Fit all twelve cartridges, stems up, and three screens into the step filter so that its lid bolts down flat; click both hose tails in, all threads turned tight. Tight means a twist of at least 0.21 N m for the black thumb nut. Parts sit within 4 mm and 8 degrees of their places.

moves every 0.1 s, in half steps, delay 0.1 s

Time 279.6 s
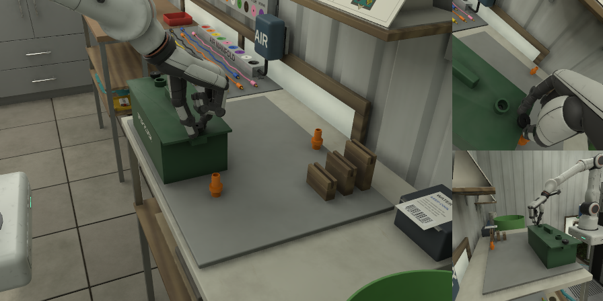C531 R486612461500600500588500547003t508550677i535586679m509563598r486558588l470558579e370508406

R498498500t512507498i492490497
Rt511509497i494489497m500500501
Rt509510497i496489497
Rt503498500i497501500
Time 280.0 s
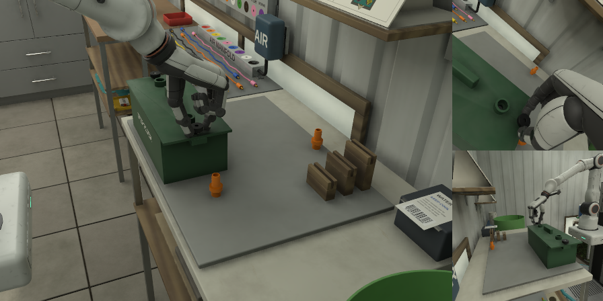C531 R486613461500600500588500547009t518545677i524589679m509563598r486558588l469558580e370508406

Rt501495500i499504500r500500501
Ri500505500
Rt495497500i505503500
Rt488502500i513499500
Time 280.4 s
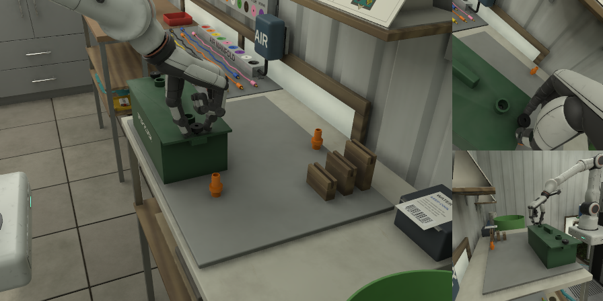C531 R485612461500600500588500547015t520541677i522592678m510563599r486558588l469558580e370508406

Rt483507500i517494500
Rt485509500i514491500
Rt494509499i506491499
Rt503510499i498490498
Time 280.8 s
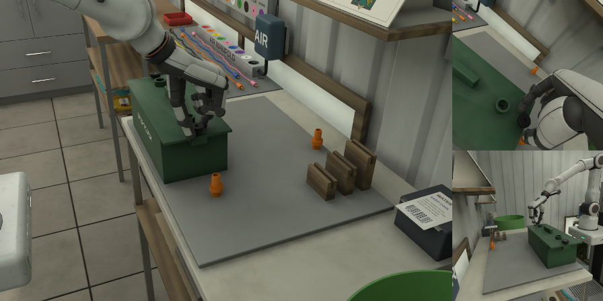C531 R485612462500600500588500547008t503546677i540588679m509563599r486558589l469558580e370508406

Rt509512499i494489497
Rt509507500i494492498
Rt508505500
Rt509504500i495493498
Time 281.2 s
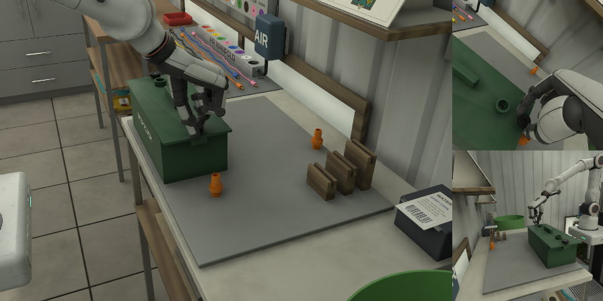C531 R485612462500600500588500547000t505553677i538582678m509563599r486558589l469558580e370508406

Rt510504498i494494497
Rt512505498i493494497
Rt512506498i492493497
Rt512507498i492492497
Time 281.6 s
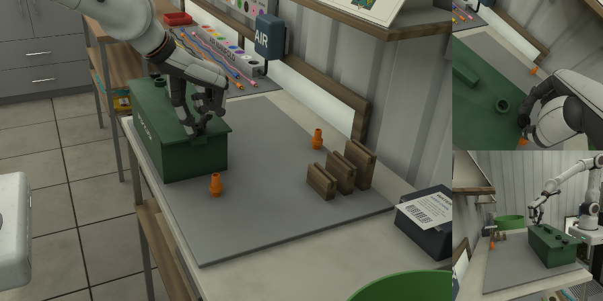C531 R485612462500600500588500547004t509549677i533586679m509563599r486558589l469558580e370508406

Rt512509497i493491497
Rt511510497
Rt505499500i497501500
Rt502497500i498504500
